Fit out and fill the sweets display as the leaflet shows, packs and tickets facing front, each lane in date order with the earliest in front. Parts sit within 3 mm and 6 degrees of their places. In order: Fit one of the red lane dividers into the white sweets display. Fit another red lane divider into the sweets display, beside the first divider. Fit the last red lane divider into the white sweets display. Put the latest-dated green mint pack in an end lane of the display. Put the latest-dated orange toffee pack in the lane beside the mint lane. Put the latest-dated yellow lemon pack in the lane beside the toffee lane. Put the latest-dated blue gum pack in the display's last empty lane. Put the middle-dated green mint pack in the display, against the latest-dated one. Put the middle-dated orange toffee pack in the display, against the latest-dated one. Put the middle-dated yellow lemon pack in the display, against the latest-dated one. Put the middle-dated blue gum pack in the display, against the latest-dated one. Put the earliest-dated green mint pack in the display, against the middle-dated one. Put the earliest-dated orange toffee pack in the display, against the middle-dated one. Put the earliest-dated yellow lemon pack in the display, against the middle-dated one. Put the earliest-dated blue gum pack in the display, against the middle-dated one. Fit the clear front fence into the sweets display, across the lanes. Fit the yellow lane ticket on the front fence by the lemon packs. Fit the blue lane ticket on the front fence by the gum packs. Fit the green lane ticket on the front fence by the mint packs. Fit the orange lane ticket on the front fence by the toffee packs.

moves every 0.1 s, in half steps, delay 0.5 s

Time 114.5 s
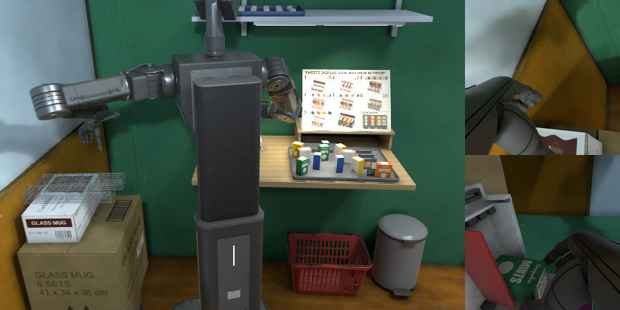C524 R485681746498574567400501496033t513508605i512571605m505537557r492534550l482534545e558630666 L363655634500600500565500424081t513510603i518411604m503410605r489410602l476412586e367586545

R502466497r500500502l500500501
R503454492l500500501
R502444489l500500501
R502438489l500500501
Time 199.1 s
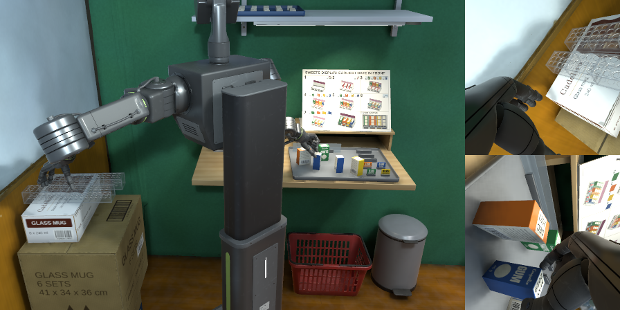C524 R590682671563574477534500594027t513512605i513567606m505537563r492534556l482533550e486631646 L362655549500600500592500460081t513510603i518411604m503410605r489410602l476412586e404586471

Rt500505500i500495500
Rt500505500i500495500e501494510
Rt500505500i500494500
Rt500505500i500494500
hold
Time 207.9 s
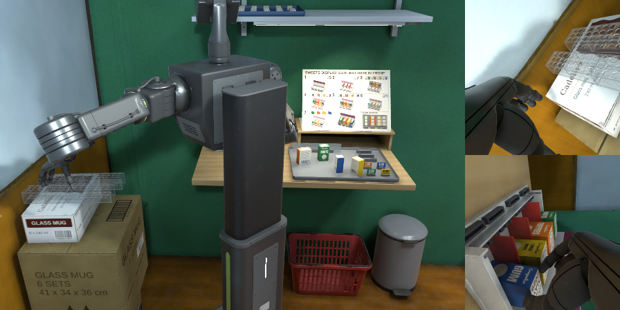C524 R531676737491572569400491496021t513516604i513561605m505538552r492535547l482535542e553646635 L362655549500600500592500460081t513510603i518411604m503410605r489410602l476412586e404586471

R629502404518506476500m500500503l501500501e534492391
R639502415503500488500r500500502e550476425
R645500424489492502500e578454456
R650500434479488513500r500500502l500500501e610422480
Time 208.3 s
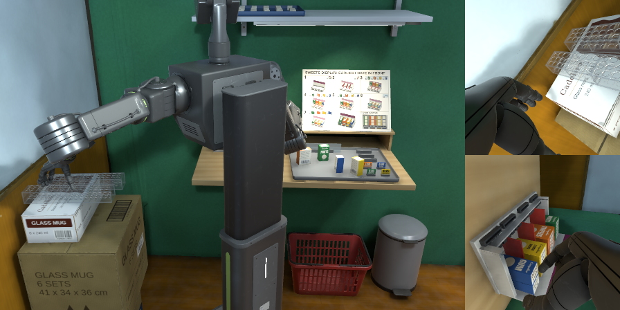C524 R541673725501566575400503500020t513516604i513562605m505536558r492534551l482534546e558649622 L362655549500600500592500460081t513510603i518411604m503410605r489410602l476412586e404586471

R654498442476486518500l500500501e629394497
R655496447474486517500l500500501e627378515
R652498452474486517500r500500501l500500501e605382537
R625512461479488513500l500500501e573406549
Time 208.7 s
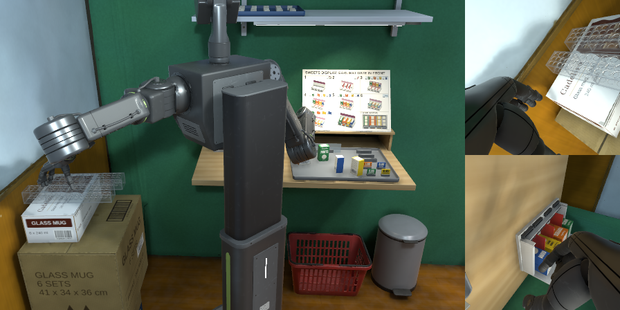C524 R562673709512557581401516503021t513516604i513563605m505536562r492534553l482533548e564648604 L362655549500600500592500460081t513510603i518411604m503410605r489410602l476412586e404586471

R594526471484492509500e541440554
R555526482
R527516492
R509506497497500501500
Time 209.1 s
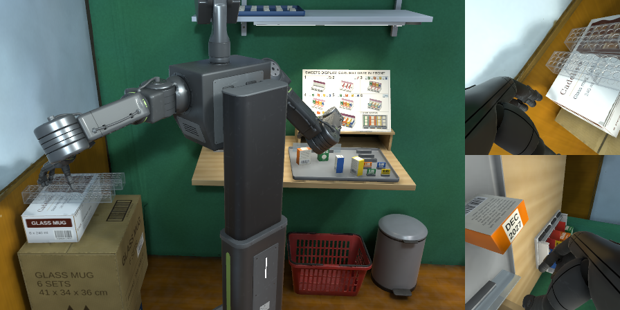C524 R589673697499568573400507493021t513516604i513563605m505536562r492534555l482533549e587629603 L362655549500600500592500460081t513510603i518411604m503410605r489410602l476412586e404586471

hold
hold
hold
hold
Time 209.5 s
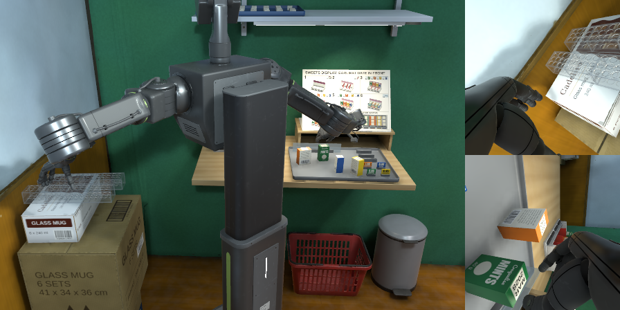C524 R603676693492574567401500488021t513516604i513563605m505536562r492534555l482533550e592622609 L362655549500600500592500460081t513510603i518411604m503410605r489410602l476412586e404586471

hold
hold
R498500499
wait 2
R499500502
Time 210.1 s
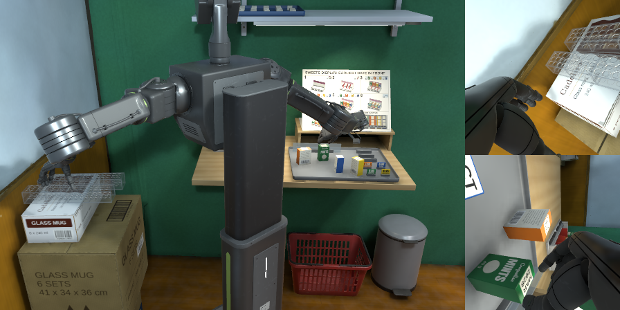C524 R604677692492574566401500488021t513516604i513563605m505536562r492534555l482533550e592621610 L362655549500600500592500460081t513510603i518411604m503410605r489410602l476412586e404586471

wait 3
Rt500494500i500506500
Rt500488500i500512500
hold
Ri500506500
hold
hold
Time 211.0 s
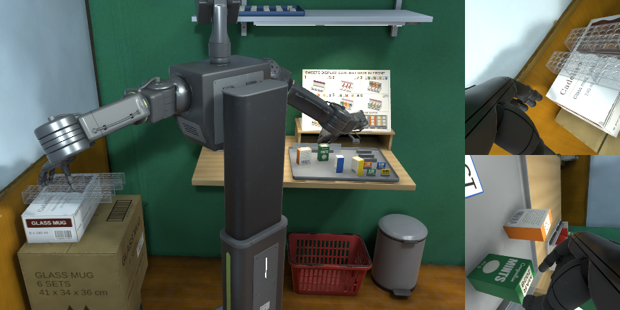C524 R604677692492574566401500488021t513516604i513563605m505536562r492534555l482533550e592622611 L362655549500600500592500460081t513510603i518411604m503410605r489410602l476412586e404586471

hold
hold
hold
hold
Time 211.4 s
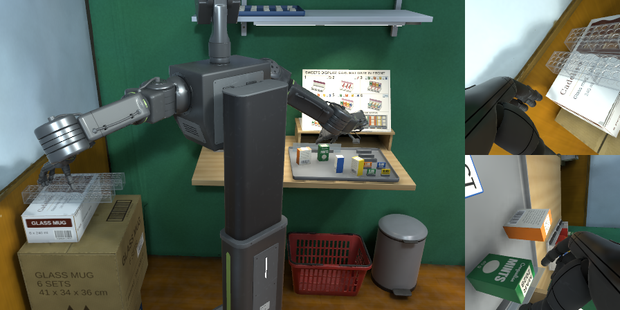C524 R604677692492574566401500488038t513505604i513574605m505536562r492534555l482533550e592622611 L362655549500600500592500460081t513510603i518411604m503410605r489410602l476412586e404586471

R500512500
R500532500500498500500e497500519
R499538502e498498525
R499528502
R500514500
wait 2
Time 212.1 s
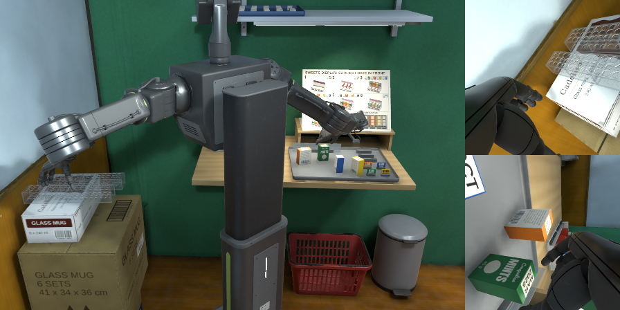C524 R604679692491574566401500487039t512504604i513574605m505536562r492534555l482533550e591622612 L362655549500600500592500460081t513510603i518411604m503410605r489410602l476412586e404586471

hold
Rt500504500i500498500
Rt500507500i500492500
Ri500490500
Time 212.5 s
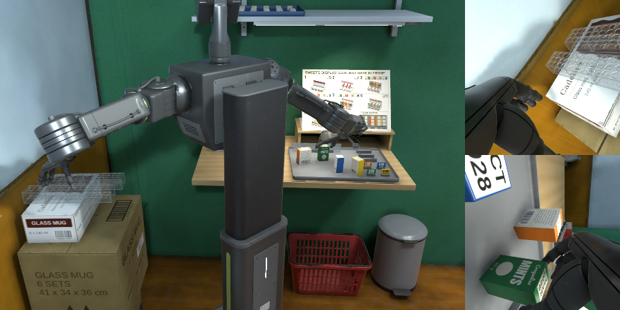C524 R604683693491574566401500487039t512504604i513574605m505536562r492534555l482533550e591622614 L362655549500600500592500460081t513510603i518411604m503410605r489410602l476412586e404586471

Rt500505500i500495500
Rt500504500i500496500
R500500500t500504500i500499500
Rt500500501
Rt501504500i501494499m500500499r500500499
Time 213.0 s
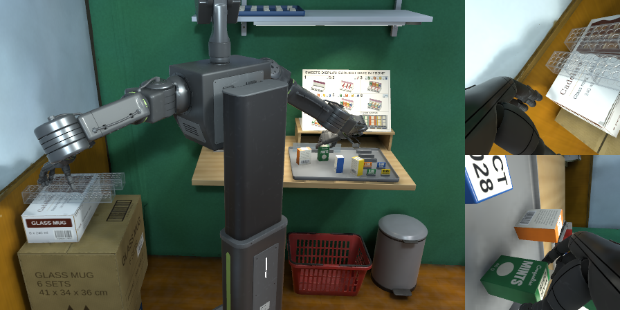C524 R604683693491574566401500487030t512509604i513567605m505536562r492534555l482533550e591621614 L362655549500600500592500460081t513510603i518411604m503410605r489410602l476412586e404586471

Rt501509499i501488498m500500497r500500497l500500498
Rt501514498i501486498l501500498
Rm500500497
Rt501515498i502486498m500500497r500500498l501501498
Rr500500498
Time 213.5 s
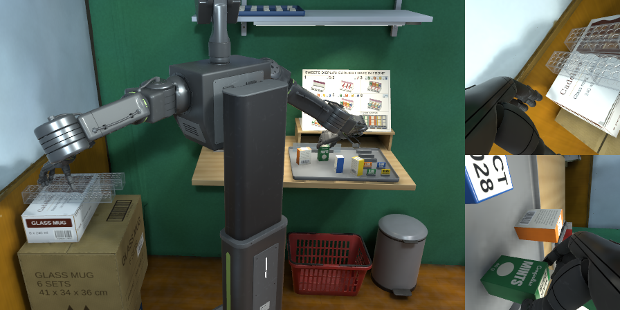C524 R604683693491574566401500487027t512512604i512566606m505536562r492534555l482533550e591622614 L362655549500600500592500460081t513510603i518411604m503410605r489410602l476412586e404586471

Rm500500497r500500498l500500498
Rr500500498l500500498
hold
Rm500500498r500500498l500500498
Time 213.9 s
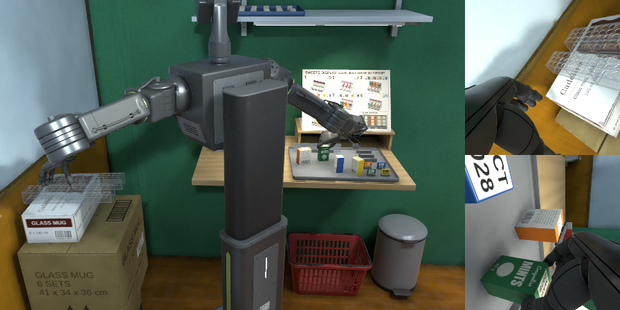C524 R604683693491574566401500487025t513512604i512564605m505536558r492534552l483533547e591622614 L362655549500600500592500460081t513510603i518411604m503410605r489410602l476412586e404586471

hold
R500496500
R499482502m500501499r500501498l500501499
R493462503
R477440513
R457426524
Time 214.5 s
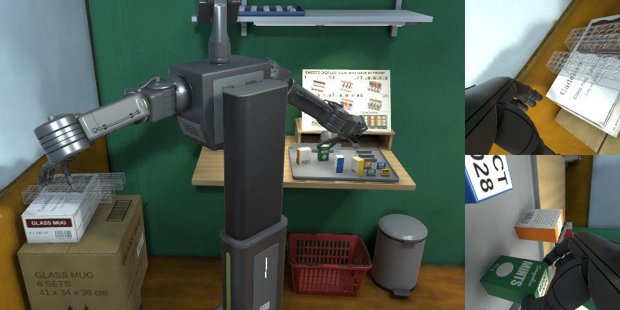C524 R604683693491574566401500487025t513513605i513564605m505537554r492534549l482534544e591622614 L362655549500600500592500460081t513510603i518411604m503410605r489410602l476412586e404586471

R424432545e513482484
R396448563500502500500m500500499r499501500e506490502
R375468575e498498521
R366478581502504501500e493502536
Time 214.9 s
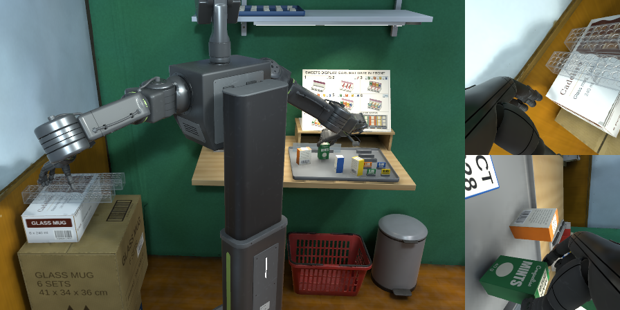C524 R603680693491574566401500487026t513513605i514564606m505537553r492535547l482535543e592621613 L362655549500600500592500460081t513510603i518411604m503410605r489410602l476412586e404586471

R362484581e491504547
R360486577e489500555
R354488568502502501500e487498559
R350488559502504501500e488492562
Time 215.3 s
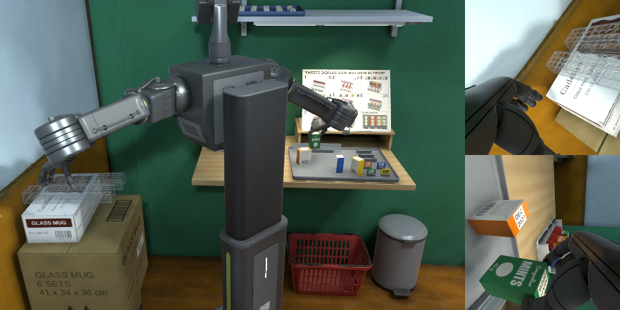C524 R589669702492575566401501488026t513513605i514564606m505537553r491535547l482535543e594618611 L362655549500600500592500460081t513510603i518411604m503410605r489410602l476412586e404586471

R346488547e487488563
R344488535502504501500e487480566
R343488523e488468572
R341488512502502501500e486456579
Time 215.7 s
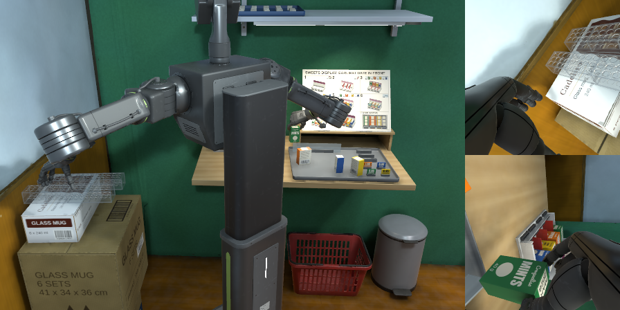C524 R566667715494575566401501490026t513513605i514564606m505537552r491536547l482535543e593618619 L362655549500600500592500460081t513510603i518411604m503410605r489410602l476412586e404586471

R340490499502502501500e482444589
R340492487499502502500e471448591
R341492478499502502500e458492570
R342490474501502503500t502514498i500486497e441554542
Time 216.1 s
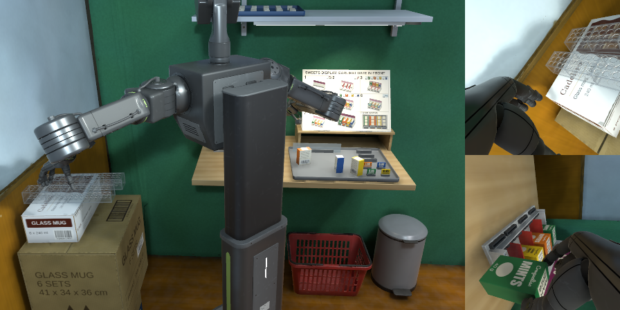C524 R541666723496574567400501492026t513513605i514564606m505537552r491536547l482535543e591614630 L362655549500600500592500460081t513510603i518411604m503410605r489410602l476412586e404586471

R342492477e421600524
R347496484503504502500e405612520
R375512508e402592524
R410526527t501513498i502488498e413564526
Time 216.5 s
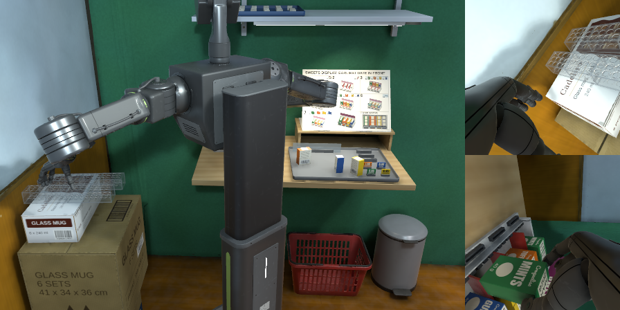C524 R515665722497575566400501494026t513513605i514564606m505537552r491536547l482535543e587607644 L362655549500600500592500460081t513510603i518411604m503410605r489410602l476412586e404586471

R450526529t500513498e442534519
Rt500512498e469516511
Rt499512498
Rt499513498i501487498
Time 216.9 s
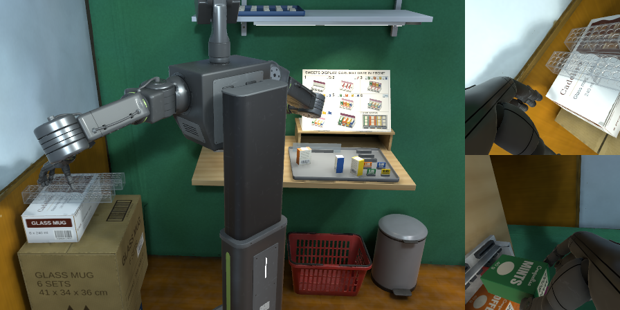C524 R494665720497575567400500496026t514512605i512564605m505537552r491536547l482535543e577620647 L362655549500600500592500460081t513510603i518411604m503410605r489410602l476412586e404586471

hold
R500500500t500514498
R501506513
R502518533t501512498i502488498
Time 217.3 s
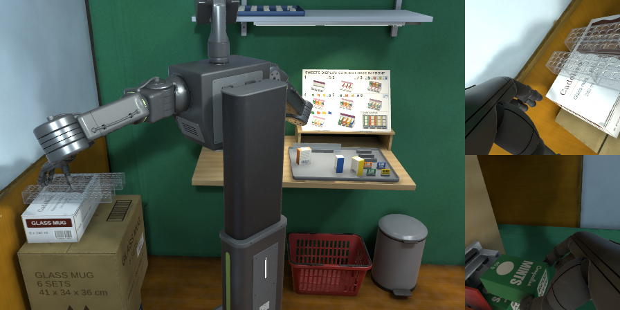C524 R485668724498574567400500496026t514512605i513564605m505537552r491536547l482535543e566628650 L362655549500600500592500460081t513510603i518411604m503410605r489410602l476412586e404586471

R502534540t500511498i501489498
R502554533
R502562516i501489498
R502554504500500500500t500512498
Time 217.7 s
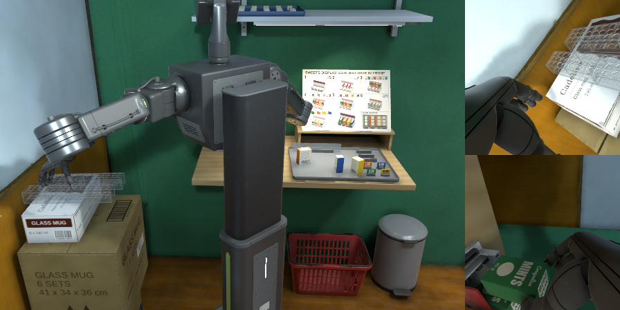C524 R485669724498574567400500496026t513512604i512564605m505537552r491536547l482535543e566628651 L362655549500600500592500460081t513510603i518411604m503410605r489410602l476412586e404586471

R503536499
R501518498
Rt500513499i502488498
Rt500514498i502486497
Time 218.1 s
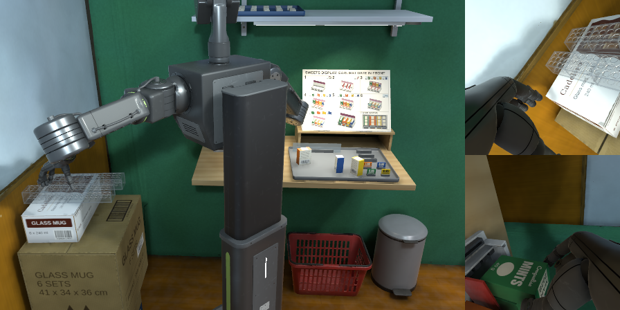C524 R485676730497574567400500496026t513512604i512564605m505537552r491536547l482535543e561629653 L362655549500600500592500460081t513510603i518411604m503410605r489410602l476412586e404586471

R501500498
hold
hold
hold
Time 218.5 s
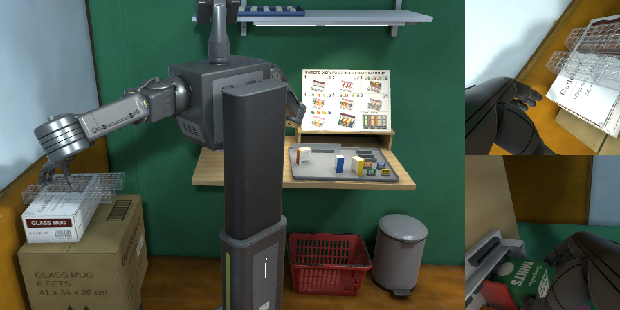C524 R485681730497574567400500496026t513512604i512564605m505537552r491536547l482535543e560630652 L362655549500600500592500460081t513510603i518411604m503410605r489410602l476412586e404586471

hold
R504498498
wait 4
Rt501507499i501493499
Rt500501500i500499500
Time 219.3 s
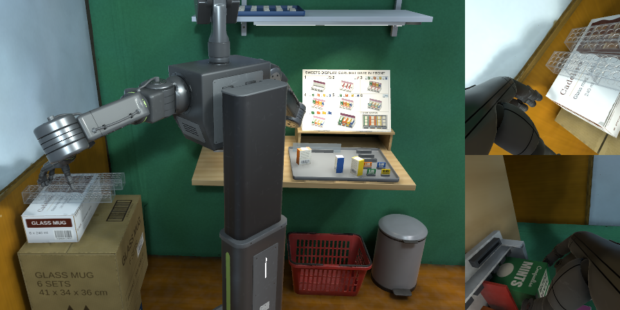C524 R485681730498574567400500496026t512512604i513564605m505537552r491536547l482535543e560630652 L362655549500600500592500460081t513510603i518411604m503410605r489410602l476412586e404586471

Rt500499500i500501500
Rt500499500i500502500
Rt500498500i500502500
Rt500497500i500503500
Rt500496500i500503500
Rt500498500i500503500m500499503r500500501l500500501
Ri500502500m500499506r501497503l500499503
Rm500498506r500499505l501498503
Ri500501500m500500505r500499503l501499504
Rm500501504r500500502l500500503
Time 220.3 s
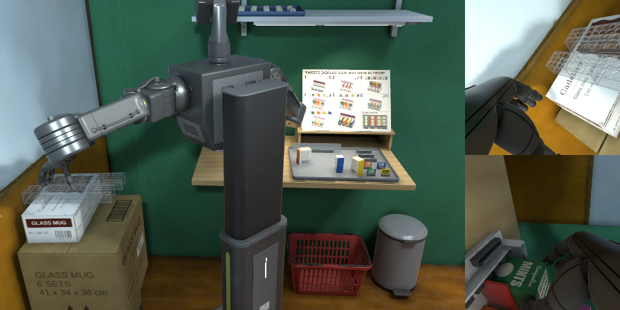C524 R485681730498574567400500496031t512509604i513567605m505537552r491536547l482535543e560630652 L362655549500600500592500460081t513510603i518411604m503410605r489410602l476412586e404586471

R501494498m500501503r500500502l500500503
R501482498
R502468497m500500501r500500502
R502454494m500500501r500500502l500500501
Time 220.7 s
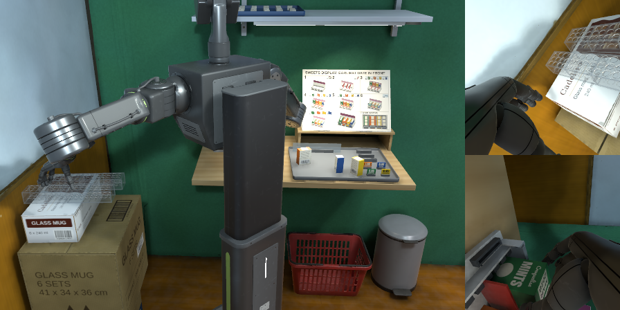C524 R485681730498574567400500496033t512507604i513570605m505536558r492534551l482533546e560630652 L362655549500600500592500460081t513510603i518411604m503410605r489410602l476412586e404586471

R501444491
R501438491
R502446494r500500501
R502466497
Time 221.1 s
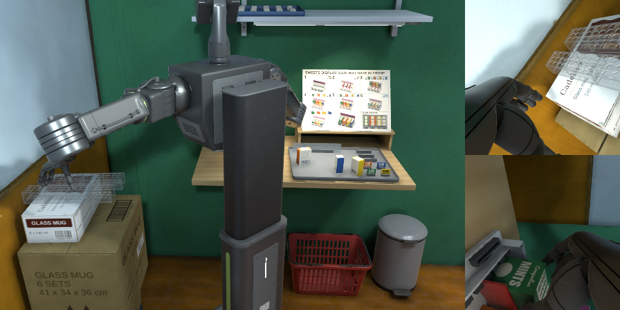C524 R485680730497574567400500496034t512507604i513570605m505537561r492534553l482533549e561630652 L362655549500600500592500460081t513510603i518411604m503410605r489410602l476412586e404586471

hold
hold
hold
hold
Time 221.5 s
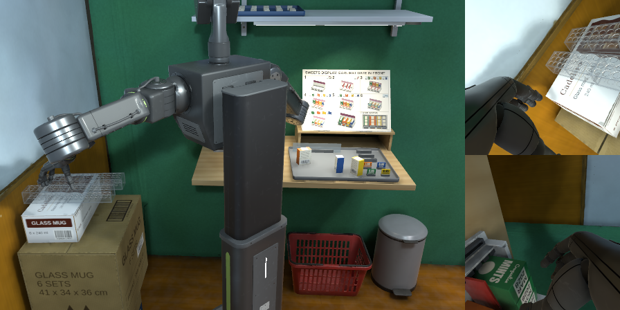C524 R485672729498574567400500496034t512507604i513570605m505537562r492534555l482533550e563628653 L362655549500600500592500460081t513510603i518411604m503410605r489410602l476412586e404586471

B497503500
B490511501
R501496496 B479522503
B470532504
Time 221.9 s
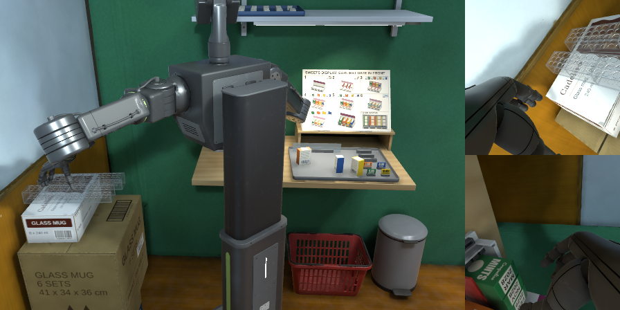C524 R485668729498574567400500496034t512507604i513570605m505537562r492534556l482533550e564626653 L362655549500600500592500460081t513510603i518411604m503410605r489410602l476412586e404586471

B464537504
B463539505
B466536505
B472530503
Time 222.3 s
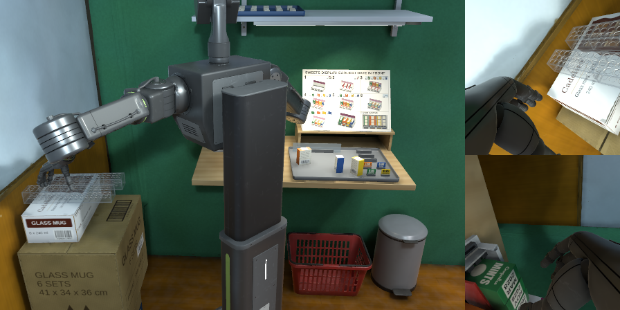C524 R484669724497575566400500496034t512507604i513570605m505537562r492534556l482533550e564626647 L362655544500600499592500461081t513510603i518411604m503410605r489410602l476412586e404586464

B481520502
hold
hold
hold
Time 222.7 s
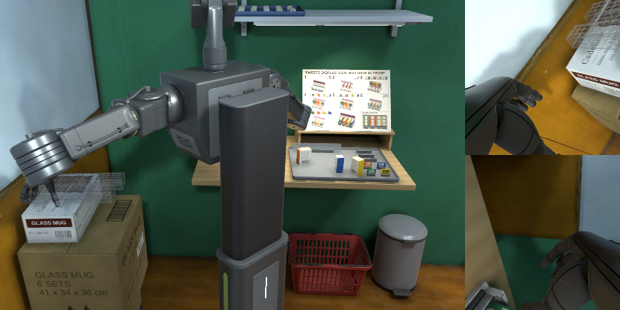C524 R479667698496574567400500494034t512507604i513570605m505537562r492534556l482533550e560626626 L360655516500600501592500462081t513510603i518411604m503410605r489410602l476412586e403586440

hold
hold
hold
R502496494500500500500
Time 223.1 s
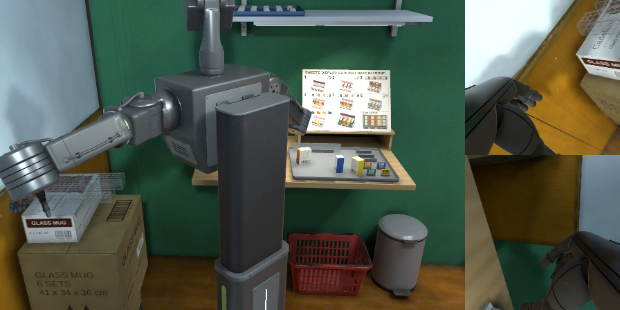C524 R478667691496574567400500494034t512507604i513570605m505537562r492534556l482533550e559626619 L359655509500600501593500462081t513510603i518411604m503410605r489410602l476412586e403586433

hold
hold
R502500501
hold
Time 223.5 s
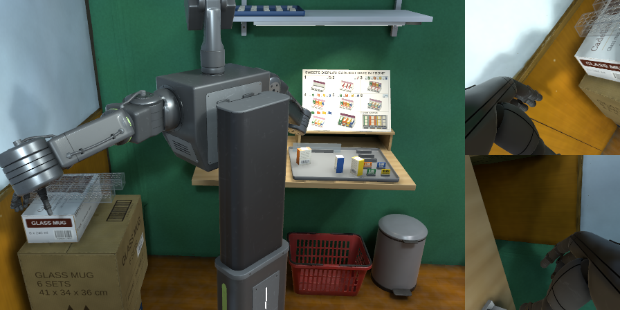C524 R478668692496574567400500494034t512507604i513570605m505537562r492534556l482533550e559626619 L359655510500600500593500462081t513510603i518411604m503410605r489410602l476412586e403586433

hold
hold
hold
R528502519511510512500t501495500i500506500
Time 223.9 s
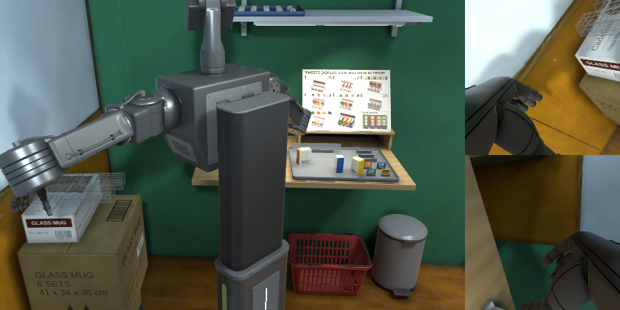C524 R478668693496574567400500494034t512507604i513570605m505537562r492534556l482533550e559626619 L359655510500600500593500462081t513510603i518411604m503410605r489410602l476412586e403586433

R557504538524520526500t501490500i500511500
R590506556539532536500t500491500
R614508564548540539500
R623508553548550532500
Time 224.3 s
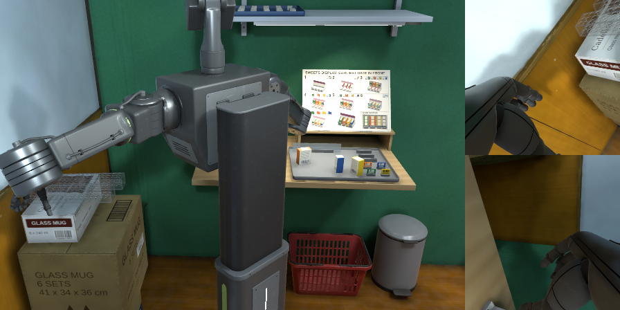C524 R478668692496574567400500494034t512507604i513570605m505537562r492534556l482533550e559626619 L359655510500600500593500462081t513510603i518411604m503410605r489410602l476412586e403586433

R624510537537562520500
R611508517518580509500
R604508500496594502500e268632369
R602510484482604502500e222592398
